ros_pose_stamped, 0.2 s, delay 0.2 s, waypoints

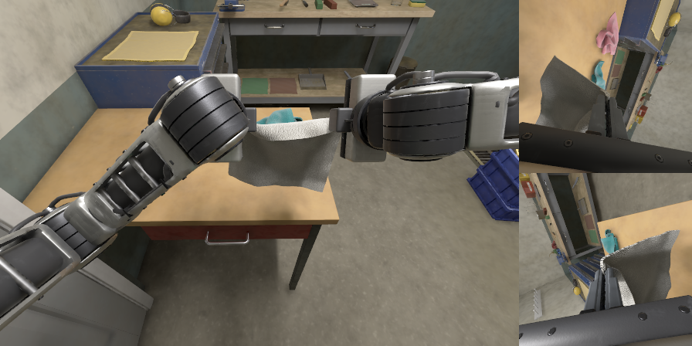R 464 -145 1100, 82 2 -57, -57 -1 -82, 3. L 461 50 1101, 82 1 -58, 58 1 82, 4. Base. Head 0 49. Camera 118 0 1348, 66 0 -75, 0 -100 0
right_pose: {position: {x: 0.4641, y: -0.1454, z: 1.1000}, orientation: {x: -0.632, y: 0.621, z: -0.323, w: 0.333}}
right_gripper: {position: 0.0028}
left_pose: {position: {x: 0.4613, y: 0.0497, z: 1.1011}, orientation: {x: 0.624, y: 0.631, z: 0.328, w: 0.323}}
left_gripper: {position: 0.0044}
base: {forward: 0.0000, left: 0.0000, turn_left: 0.000}
head: {pan: -0.001, tilt: 0.851}

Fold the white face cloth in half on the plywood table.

right_pose: {position: {x: 0.4488, y: -0.1534, z: 1.0727}, orientation: {x: -0.633, y: 0.622, z: -0.320, w: 0.331}}
right_gripper: {position: 0.0016}
left_pose: {position: {x: 0.4453, y: 0.0527, z: 1.0733}, orientation: {x: 0.624, y: 0.632, z: 0.326, w: 0.324}}
left_gripper: {position: 0.0040}
base: {forward: -0.0002, left: 0.0001, turn_left: -0.001}
head: {pan: -0.003, tilt: 0.853}
